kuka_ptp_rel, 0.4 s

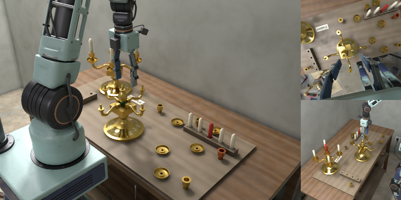R joints -7 19 22 112 -10 50 33, 424 188 1073, 2 0 -100, 1 -100 0, 74. Torso joints 441. Base. Camera -275 -615 1613, 62 60 -51, 70 -71 1

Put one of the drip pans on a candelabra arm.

PTP_REL {A1 7.17, A2 -1.31, A3 -2.84, A4 11.50, A5 0.19, A6 -10.66, A7 -8.70}
GRIP(74.2)
